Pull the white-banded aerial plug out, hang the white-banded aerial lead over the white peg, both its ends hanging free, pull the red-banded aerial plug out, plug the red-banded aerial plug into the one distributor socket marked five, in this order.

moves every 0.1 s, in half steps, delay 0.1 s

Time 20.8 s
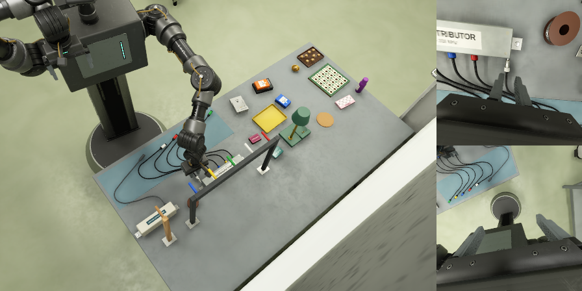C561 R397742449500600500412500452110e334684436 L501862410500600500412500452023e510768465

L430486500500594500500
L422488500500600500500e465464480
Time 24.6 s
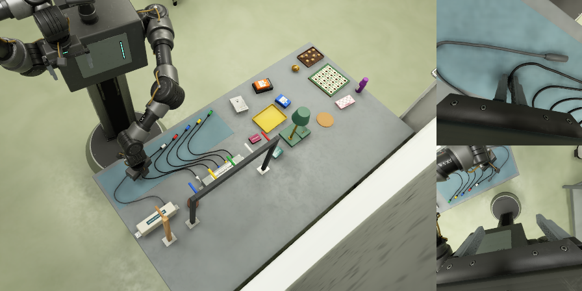C561 R397742449500600500412500452110e334684436 L443870408500600500560500580005e475769450

hold
hold
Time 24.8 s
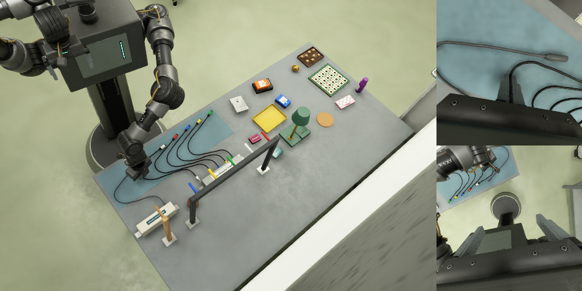C561 R397742449500600500412500452110e334684436 L443870408500600500560500580004e475769450

hold
L500492500
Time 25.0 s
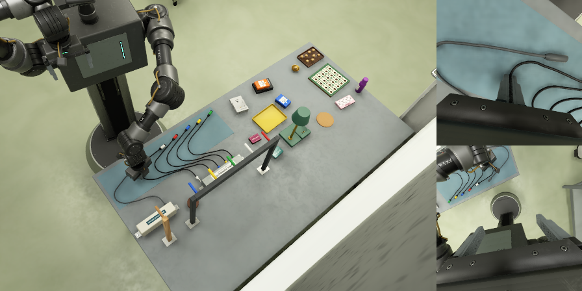C561 R397742449500600500412500452110e334684436 L443870408500600500560500580004e475769450

L500484500
L501468502
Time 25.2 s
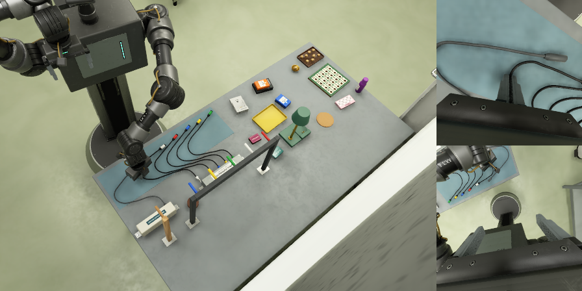C561 R397742449500600500412500452110e334684436 L443869408500600500560500580004e475768450

L501454502
L511438502498494501500
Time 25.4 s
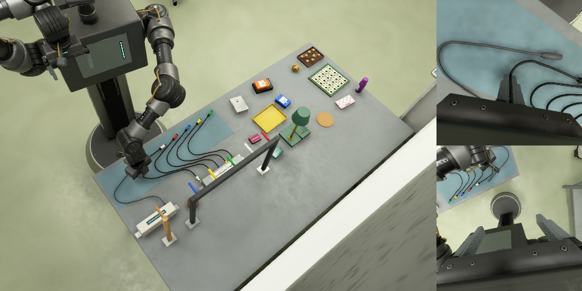C561 R397742449500600500412500452110e334684436 L443865408500600500560500580004e476766450

L523430506498488501500
L540422512497478499500
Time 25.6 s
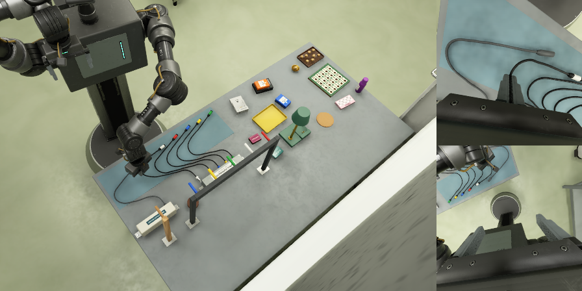C561 R397742449500600500412500452110e334684436 L444858408500600499558501582004e478762451

L553416517499470498500
L560414520499468498500
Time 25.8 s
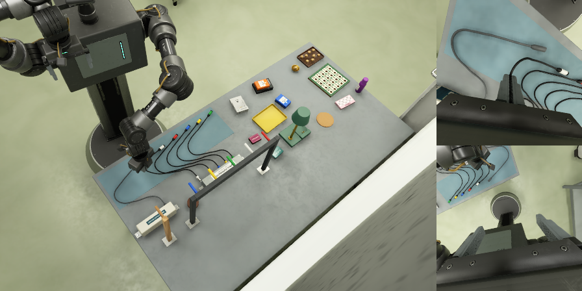C561 R397742449500600500412500452110e334684436 L449850409501600498550502586004e483756453

L563412522497466499500
L562414520497466499500e553436539
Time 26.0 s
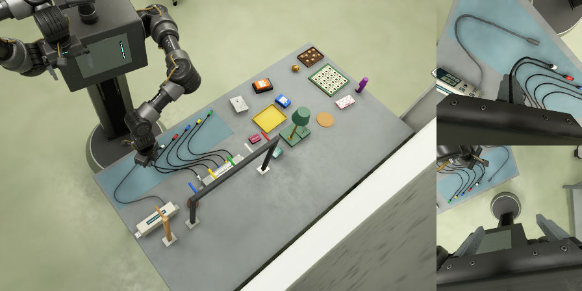C561 R397742449500600500412500452110e334684436 L455840411501600497540502592004e490750456

L564412519497466499500e542420544
L564414519499466498500e536424546
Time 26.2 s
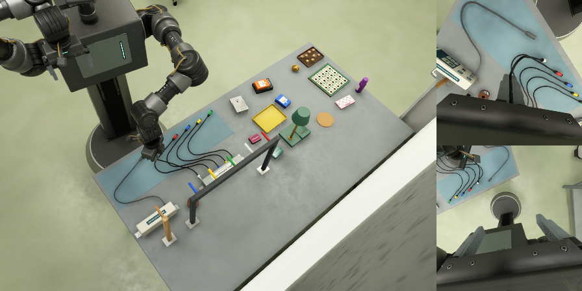C561 R397742449500600500412500452110e334684436 L462831414502600496528503596004e496744460

L567414520499464498500e537428550
L571420519497464499500e532432551
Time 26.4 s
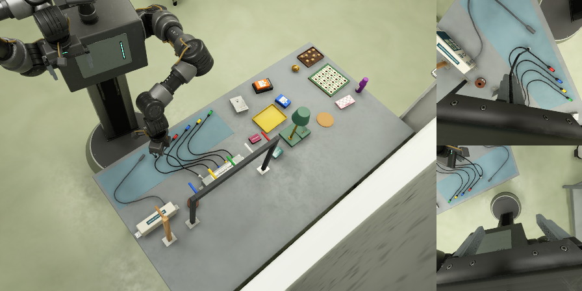C561 R397742449500600500412500452110e334684436 L469822416503600495515504599004e500735465

L576422516494466499500e534440554
L582428514493468497500e536452556
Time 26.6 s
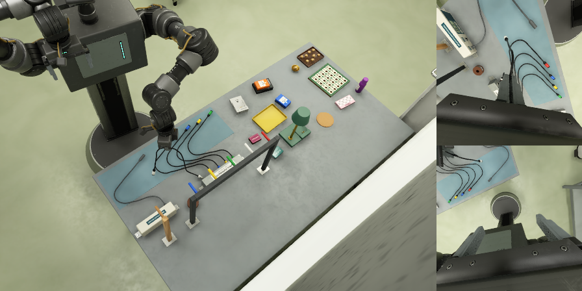C561 R397742449500600500412500452110e334684436 L477814417504600494502506600004e504728471

L587432514489468495500e531448559
L590436511488470496500e529452560
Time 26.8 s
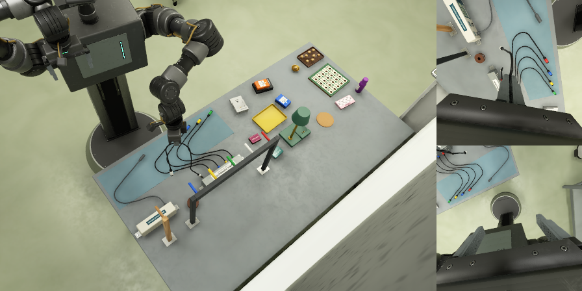C561 R397742449500600500412500452110e334684436 L486806419506599492491509599004e508723477

L593440509488470496500
L595444508487470495500
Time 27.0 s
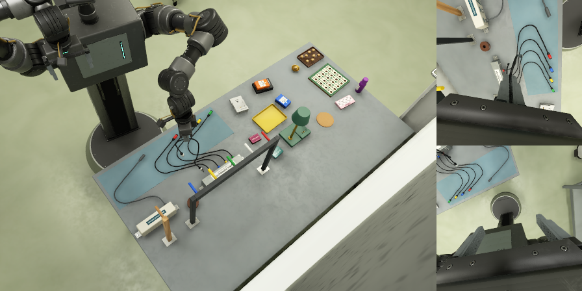C561 R397742449500600500412500452110e334684436 L495800420508599488480514597004e511717483

L598444508487470495500
L598446508488470496500
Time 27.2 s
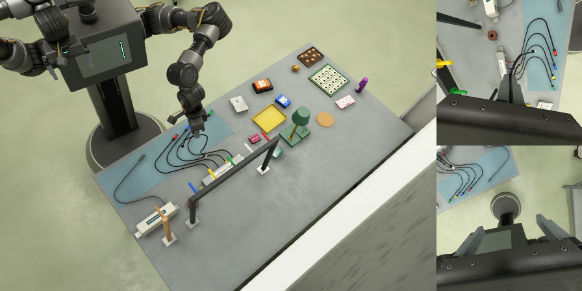C561 R397742449500600500412500452110e334684436 L505794421511598484470519593004e515715489

L598450506488470496500
L595462501488472493500
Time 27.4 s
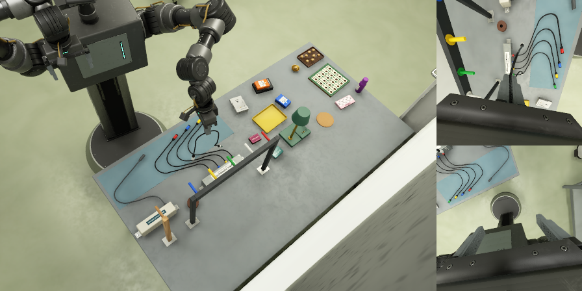C561 R397742449500600500412500452110e334684436 L516788421514597481460523589004e518714494

L593474497490476492500e508496516
L588486491492478491500e503500505
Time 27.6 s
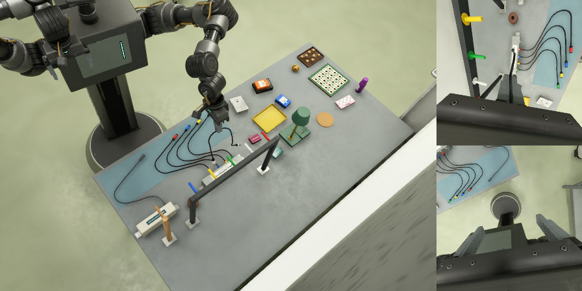C561 R397742449500600500412500452110e334684436 L526785421518596479452527583004e520713497

L585494486493480490500
L569500480495486493500
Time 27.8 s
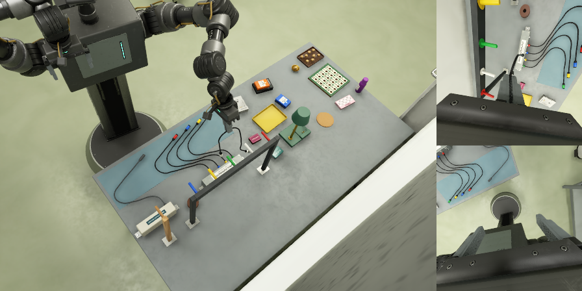C561 R397742449500600500412500452110e334684436 L535783420522595478446531578004e520713497

L555500474497492495500
L542500469498496497500
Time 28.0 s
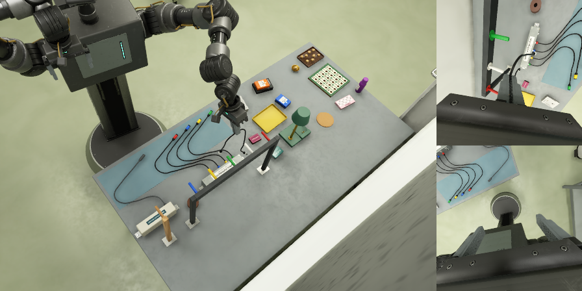C561 R397742449500600500412500452110e334684436 L542783418525594477443533576004e520715496

L534500465
L530498463
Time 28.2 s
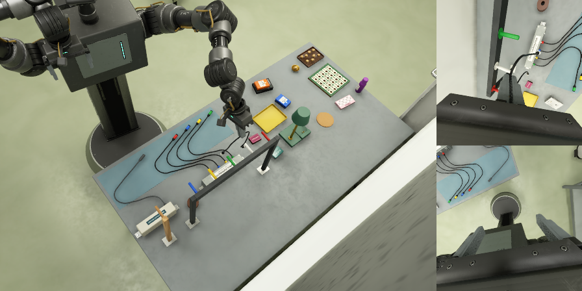C561 R397742449500600500412500452110e334684436 L546783415526594477443534575004e519716492

L528500464
L521500474
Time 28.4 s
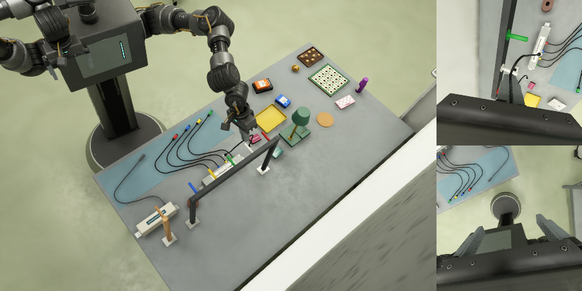C561 R397742449500600500412500452110e334684436 L549783411526594477443534575004e517718488

L513500484
L507498493
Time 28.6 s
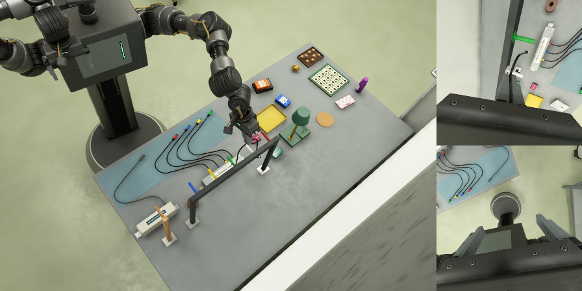C561 R397742448500600500412500452110e334684436 L551783408526594477443534575004e514720484

hold
L500500500
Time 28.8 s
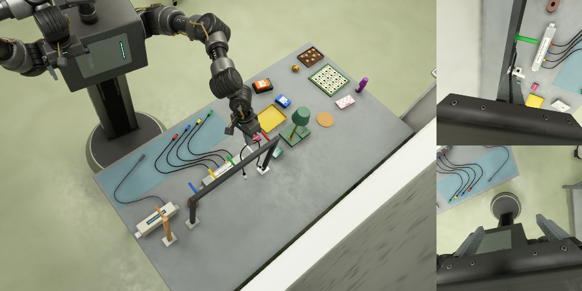C561 R397742449500600500412500452110e334684436 L552783408526594477443534575004e513721482

hold
hold
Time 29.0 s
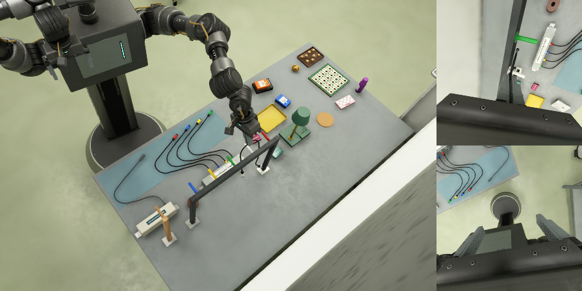C561 R397742449500600500412500452110e334684436 L552783408526594477443534575004e513721482

hold
hold
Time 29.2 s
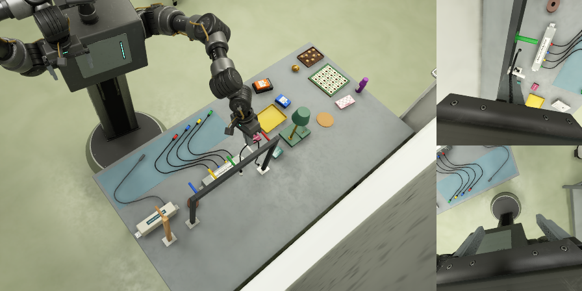C561 R397742449500600500412500452110e334684436 L552783407526594477443534575004e513721482

L500504500
L500512500
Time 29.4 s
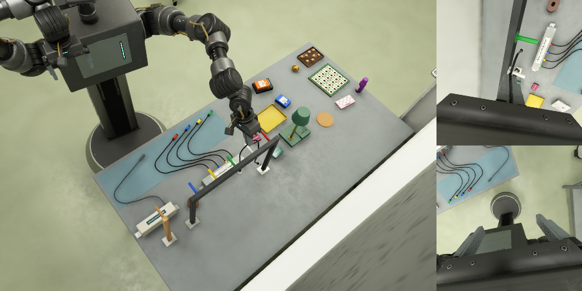C561 R397742449500600500412500452110e334684436 L552783408526594477443534575004e513721482

L497524499
L496534498
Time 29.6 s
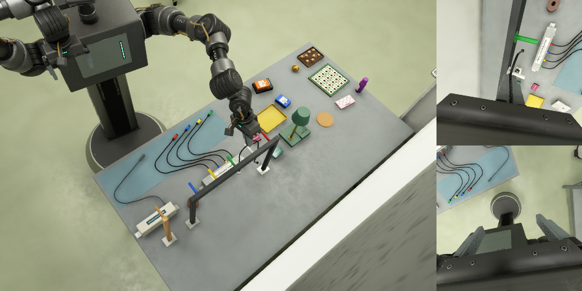C561 R397742449500600500412500452110e334684436 L552785407526594477443534575004e514722482

L496536498
L496532498
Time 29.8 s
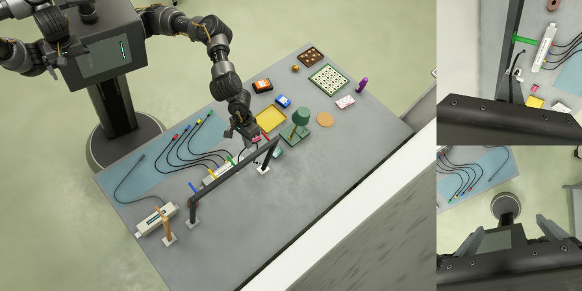C561 R397742449500600500412500452110e334684436 L552789407526594477443534575004e515723483

L496526498
L497520499
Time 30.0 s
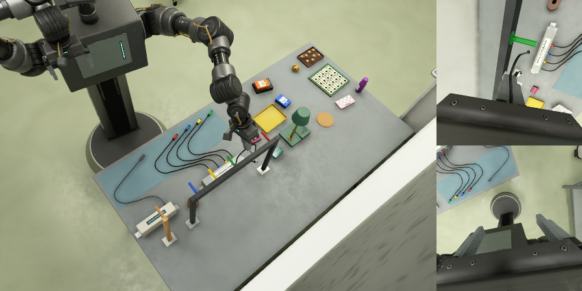C561 R397742449500600500412500452110e334684436 L551792407526594477443534575004e517725483

L499514498
L499512498500500500512
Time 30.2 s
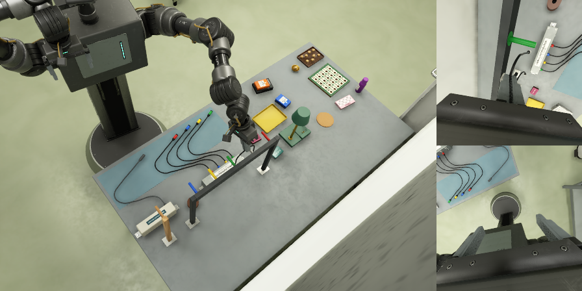C561 R397742449500600500412500452110e334684436 L551794407526594477443534575004e517726483

hold
hold
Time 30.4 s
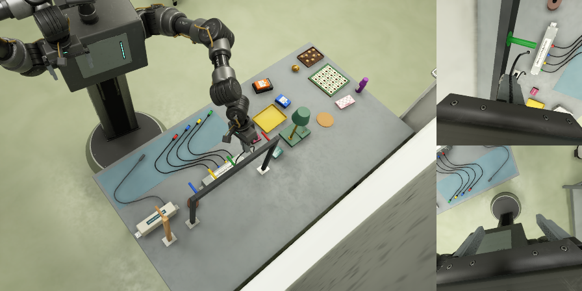C561 R397742449500600500412500452110e334684436 L551796407526594477443534575010e518727482

hold
hold
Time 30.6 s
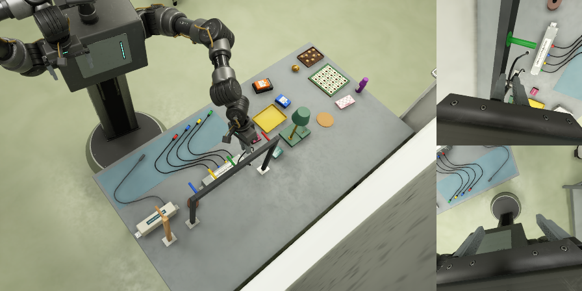C561 R397742449500600500412500452110e334684436 L551796407526594477443534575016e518727482

hold
hold
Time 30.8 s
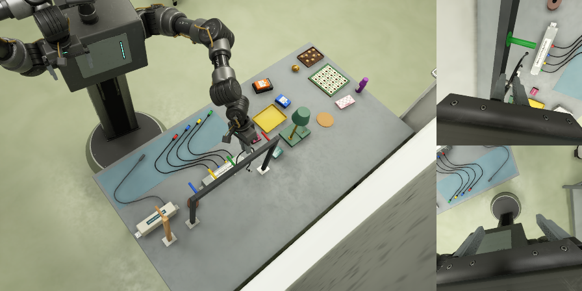C561 R397742449500600500412500452110e334684436 L551796407526594477443534575016e518727482

hold
L497492502
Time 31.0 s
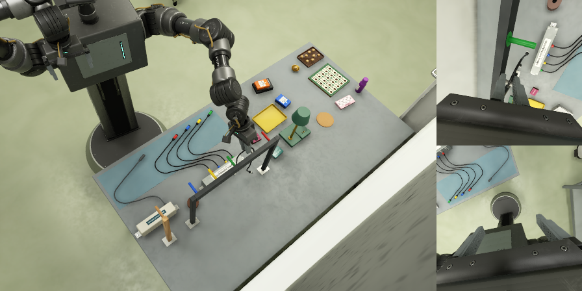C561 R397742449500600500412500452110e334684436 L551796407526594477443534575016e518727482

L493482507
L482472517499496503500
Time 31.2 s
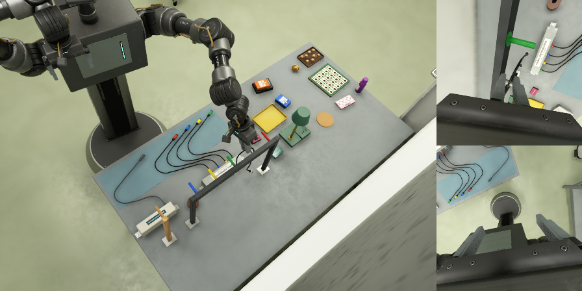C561 R397742449500600500412500452110e334684436 L551795407526594477443534575016e518726483

L469468529500490507500
L449480547502482513500
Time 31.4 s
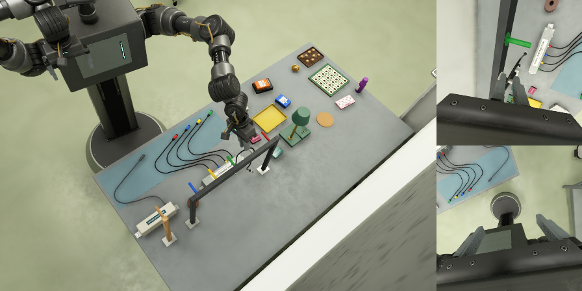C561 R397742449500600500412500452110e334684436 L548792409525594477441534574016e518724484

L434498559504476519511e522478543
L430512557503472522500e521482541
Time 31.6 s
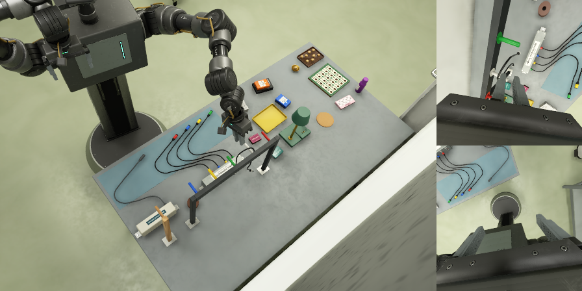C561 R397742449500600500412500452110e334684436 L542790414522595480434530569016e519722488

L435520550503472522500e515486533
L443530537502468518500e511498517
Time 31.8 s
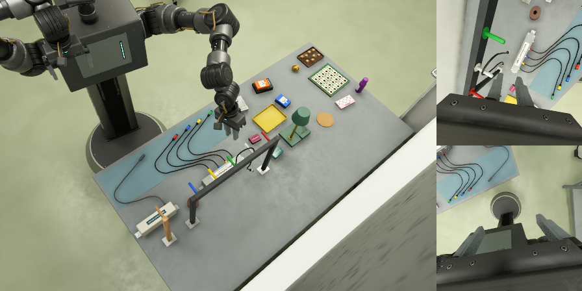C561 R397742449500600500412500452110e334684436 L535791420517597482426524562027e522720493

L452534525505464514500
L456542518503462512500
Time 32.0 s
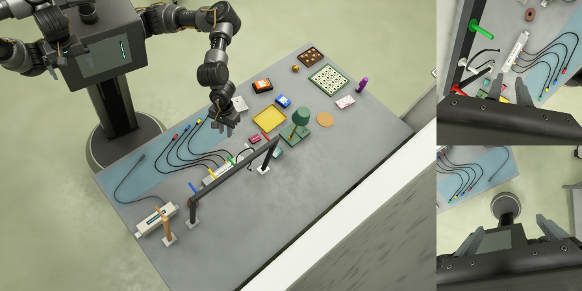C561 R397742449500600500412500452110e334684436 L530795424513598485417519553027e523719495

L460546513504462509500e499510488
L461550510504462509500e497512485
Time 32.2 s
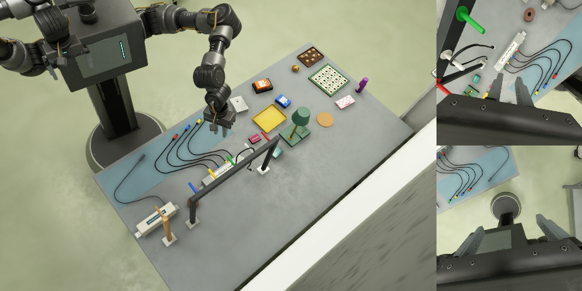C561 R397742449500600500412500452110e334684436 L525799425511599488410515541027e524721494

L461548507502464511500e502520484
L466552506502464511500
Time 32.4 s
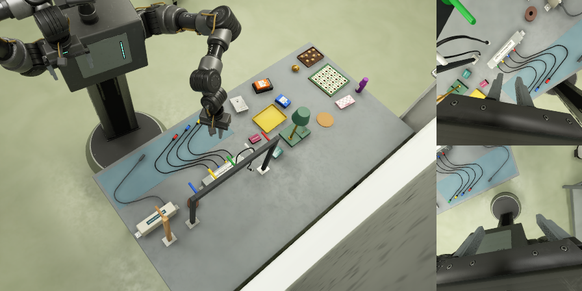C561 R397742449500600500412500452110e334684436 L521804426510599491405512528027e524722493

L472554505504464509500
L477558501504462509500
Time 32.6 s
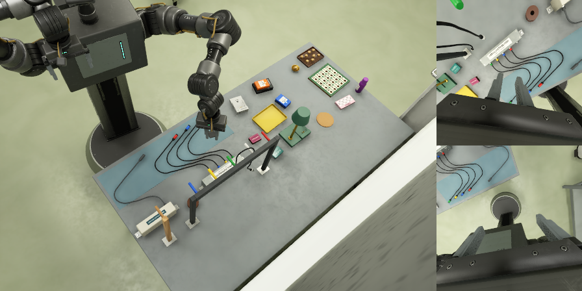C561 R397742449500600500412500452110e334684436 L518810427507599493402508516027e524725491

L481558496503462508500
L486560493502462506500
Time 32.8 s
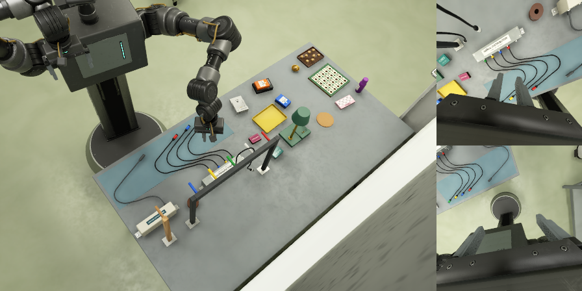C561 R397742449500600500412500452110e334684436 L516816427505600495400505502027e525730489

L490564492501462504500
L496566491502462503500
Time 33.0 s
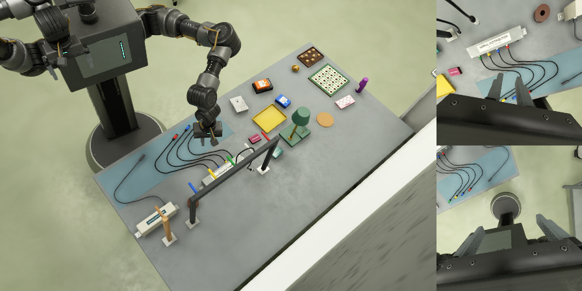C561 R397742449500600500412500452110e334684436 L514822426504600496401503488027e525734486

L501568487503462505500
L504570485502462503500e496548476
